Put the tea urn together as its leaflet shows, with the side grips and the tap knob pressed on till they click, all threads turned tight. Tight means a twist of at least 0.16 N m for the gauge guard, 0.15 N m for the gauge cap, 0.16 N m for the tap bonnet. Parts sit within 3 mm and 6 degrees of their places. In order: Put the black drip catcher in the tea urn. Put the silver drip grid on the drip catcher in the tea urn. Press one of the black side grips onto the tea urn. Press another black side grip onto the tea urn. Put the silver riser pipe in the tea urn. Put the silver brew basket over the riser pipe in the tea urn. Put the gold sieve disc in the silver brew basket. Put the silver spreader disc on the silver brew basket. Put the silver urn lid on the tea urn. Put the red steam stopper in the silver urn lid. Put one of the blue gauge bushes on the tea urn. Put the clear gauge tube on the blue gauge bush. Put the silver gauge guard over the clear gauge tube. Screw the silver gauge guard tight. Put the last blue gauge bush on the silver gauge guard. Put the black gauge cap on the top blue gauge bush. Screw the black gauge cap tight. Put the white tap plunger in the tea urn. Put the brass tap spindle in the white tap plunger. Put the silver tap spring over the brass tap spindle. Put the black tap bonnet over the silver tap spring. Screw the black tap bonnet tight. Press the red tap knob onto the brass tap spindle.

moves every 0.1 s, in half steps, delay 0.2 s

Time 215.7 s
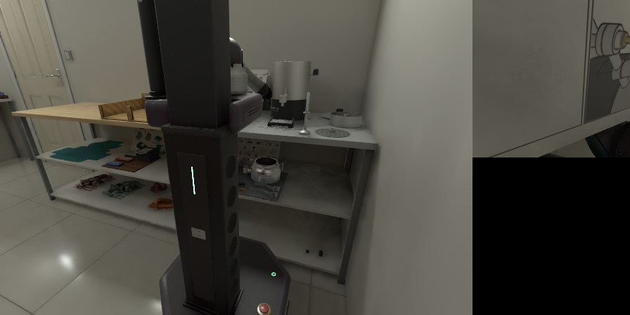C522 R570562611572569507501488599019t515531624i524564625m506566625r490540564l479539558e487488516

Rr500500497
Rr500500497l500500498
Rr500501497l500500498
hold
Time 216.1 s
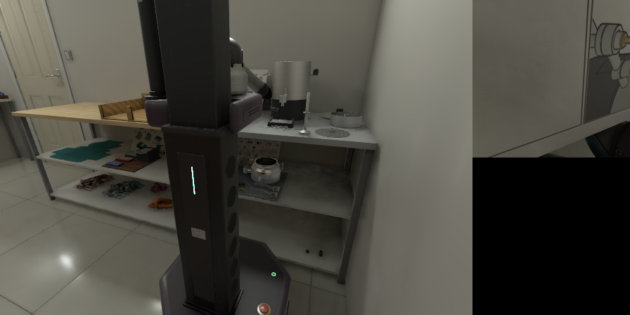C522 R570562611572569507501488599018t515532624i524564626m507565625r490540560l479540555e487488516

Rr499501498l500501498
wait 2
R503494497499500496500r500501499l500501499
R506486496498500489500
R511474493494500481500
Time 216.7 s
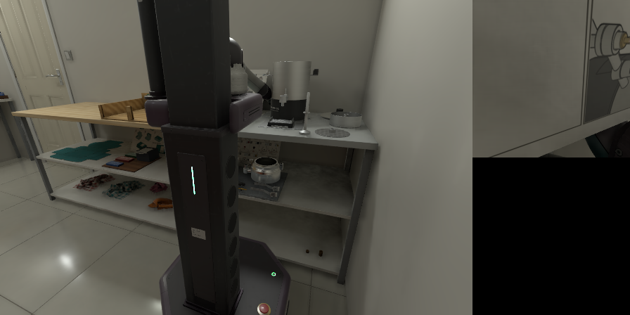C522 R570562611572569507501488599018t515531624i524564626m507565625r490541557l478541552e487488516

R513464492492500474500r500502499
R515456493490498467500
R517450495490496463500
R516448497490496461500
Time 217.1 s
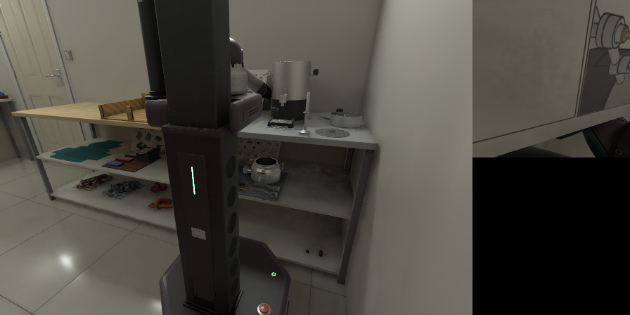C522 R572558610579561505500492600018t515531624i524564626m507565625r490543556l478542551e484490516

R515446499490496461500
R513446500488496462500
R510446501486496461500
R511446500483498462500
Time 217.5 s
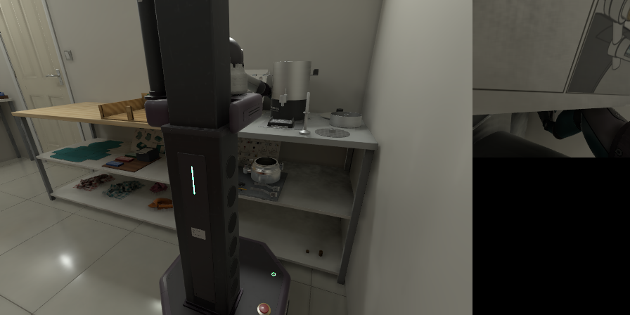C522 R575549610590543504497498600018t515531624i524564626m507565625r490543555l478542551e478496515

R510448497480500466500
R511450493477504469500
R512452491474508472500
R512456489473512476500
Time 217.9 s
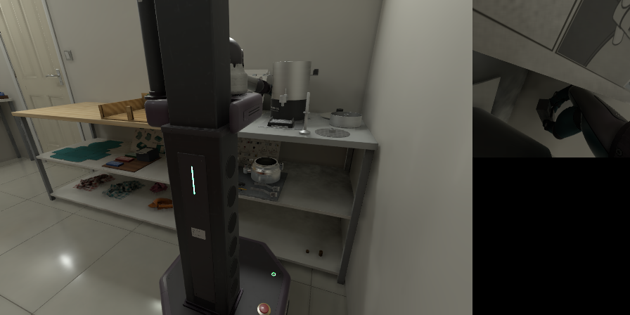C522 R577540610597524502496509600018t515531624i524564626m507565625r490543555l478542551e475501515

R515458488472518477500
R515460488471522481500
R514456490472524482500
R510452489474524484500
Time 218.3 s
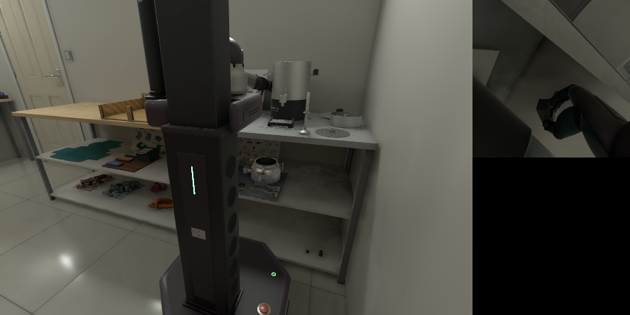C522 R579533608599509492506524597018t515531624i524564626m507565625r490543555l478542551e477498515

R506448489477522488500
R501442490481520493500
R496438492487516502500t504527489
R491434495494510511500
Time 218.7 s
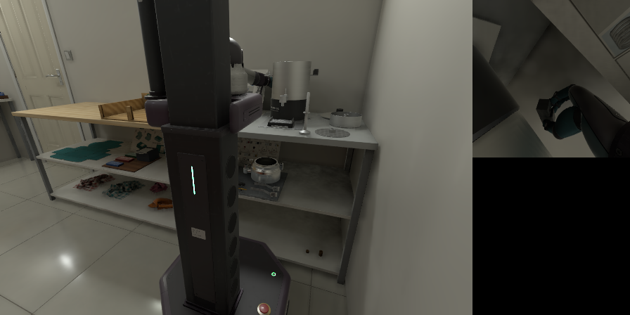C522 R581525607598499478521537591018t515531624i524564626m507565625r490543555l478542551e485495516

R489432496500506519500
R487430495505504527500
R486430497510502533500
R482432496513502536500
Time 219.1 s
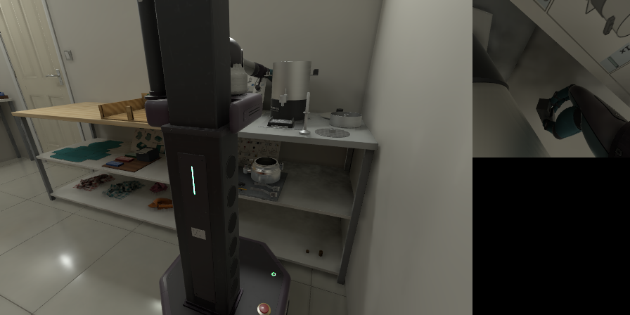C522 R579515606596504473524542588018t515532624i524564626m507565625r490543555l478542551e489488516

R476434496517502538500
R466436494519500536500
R456440491522498535500
R445446487522496533500
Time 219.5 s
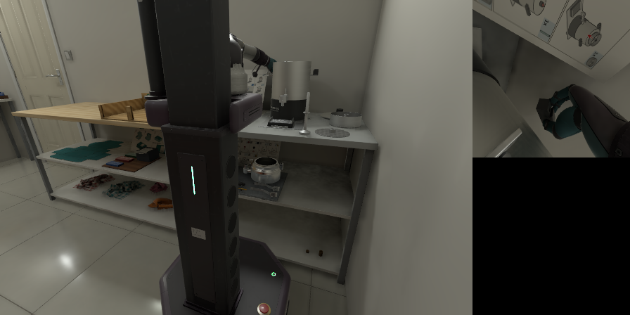C522 R576505606593525473516539591018t516532624i524564626m507565625r490543555l478542551e490476515

R438450485525492532500e447414469
R428454481526490528500e436410459
R423456477529486527500e435406450
R421460472529484525500
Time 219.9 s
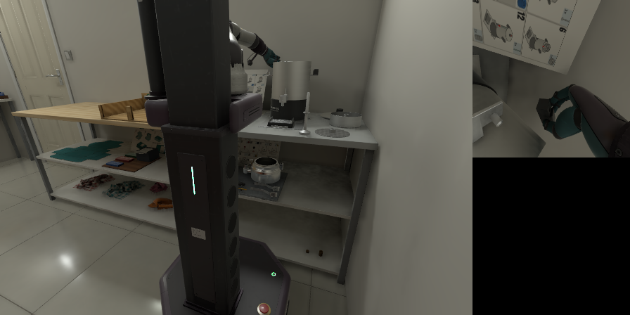C522 R566497605587545480507530595018t515532624i524564626m507565625r490543555l478542551e485461510

R419462470527484524500
R423464467526484522500
R428468469525484519500
R446474473520486515500
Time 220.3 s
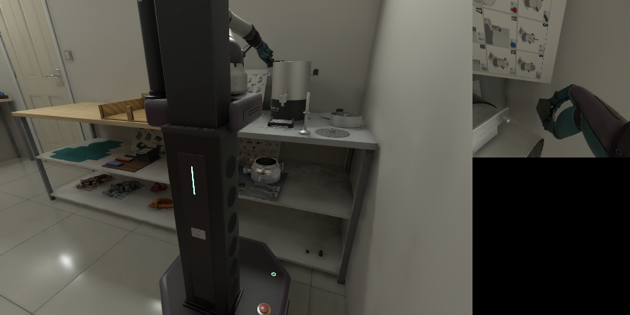C522 R553491602581558495495514599018t515532624i524564626m507565625r490543555l478542551e474445501

R461482478513490511500
R479488486
R489494494503498503500i497484494
hold
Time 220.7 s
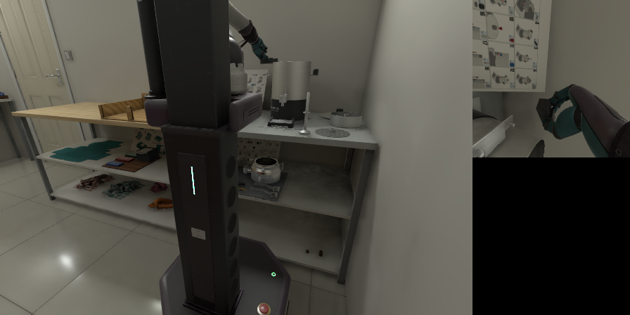C522 R544488598576565508487503599018t515532624i524564626m507565625r490543555l478542551e471434491

hold
hold
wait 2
R502478494
R498462489502502501500
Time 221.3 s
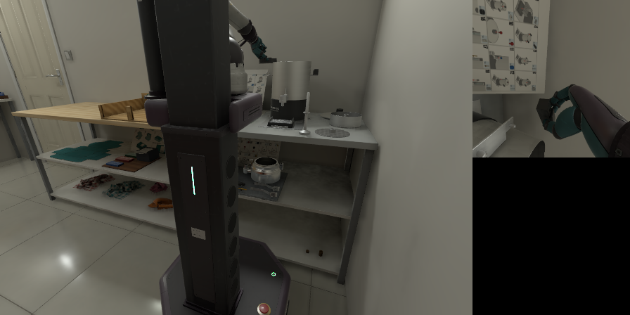C522 R543487598575565509487502599018t515532624i524564625m507565625r490543555l478542551e470432489

R482454462504512499500
R460462431506524500500
R442474406506534500500
R434482390508540501500
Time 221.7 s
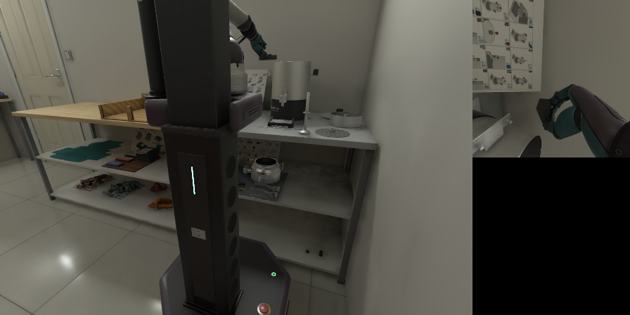C522 R542482595575565507490501600018t515532624i524564625m507565625r490543555l478542551e469431487

R433488383508544501500e368534441
R432494379511546500500
R432498379509546499500
R432502379509544499500
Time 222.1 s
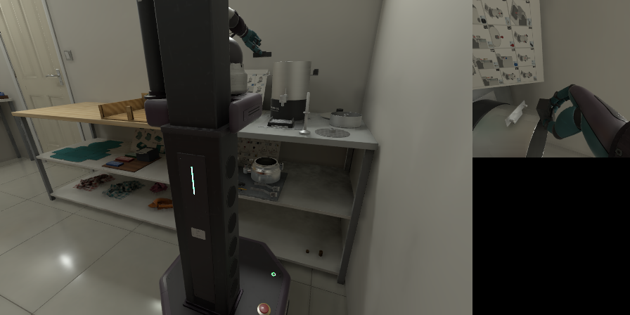C522 R531480578575566494512496599018t515532624i524564625m507565625r490543555l478542551e451432478

R434514380508542501500
R435530384508540501500
R439552390506536500500
R444570400504530499500
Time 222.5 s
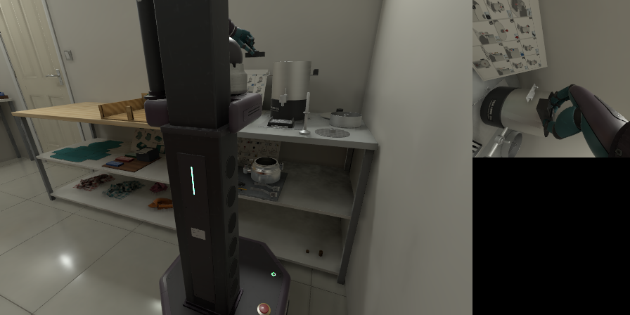C522 R520482558572567480535491593018t515532624i524564625m507565625r490543555l478542551e432440467

R452590413503522499500
R461606425503516499500
R467618438e449574465
R472626446e457574472
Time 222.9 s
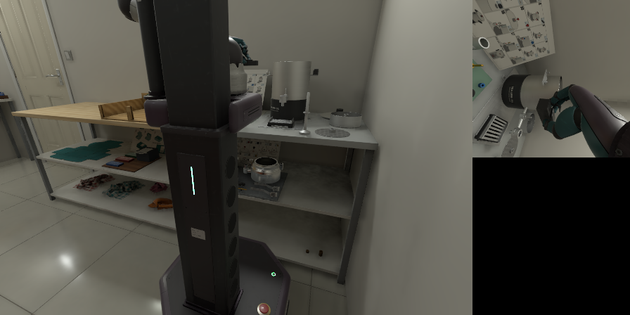C522 R511493542568567471549488587018t515531624i524564625m507565625r490543555l478542551e420450457

R477628452e462572476
R478630454e466572475
R478630454e470574477
R478630454499500502500e473576476
